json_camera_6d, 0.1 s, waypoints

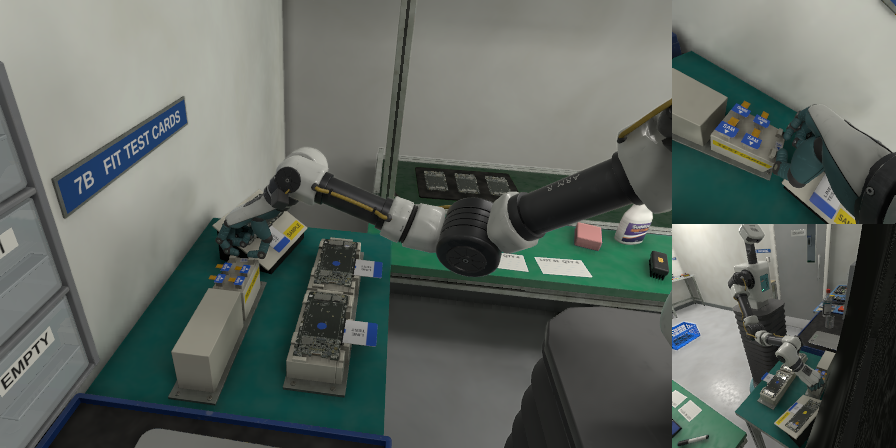R -182 68 889, -11 91 39, -98 -16 9, 6, tips 17 32 107, 18 63 108, 6 43 74, -10 40 66, -22 39 59. Base. Camera 594, 4 -86 -51
{"arm": {"position": [-0.182, 0.068, 0.889], "rotation": [-0.145, 0.378, -0.914, -0.983, -0.157, 0.091], "gripper": 0.006, "thumb": [0.017, 0.032, 0.107], "index": [0.018, 0.063, 0.108], "middle": [0.006, 0.043, 0.074], "ring": [-0.010, 0.040, 0.066], "little": [-0.022, 0.039, 0.059]}, "base": [0.000, 0.000, 0.000]}

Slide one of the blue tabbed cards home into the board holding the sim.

{"arm": {"position": [-0.180, 0.056, 0.880], "rotation": [-0.199, 0.370, -0.907, -0.973, -0.189, 0.136], "gripper": 0.006, "thumb": [0.017, 0.032, 0.107], "index": [0.018, 0.062, 0.108], "middle": [0.006, 0.044, 0.074], "ring": [-0.010, 0.040, 0.066], "little": [-0.022, 0.039, 0.059]}, "base": [-0.001, 0.000, 0.000]}
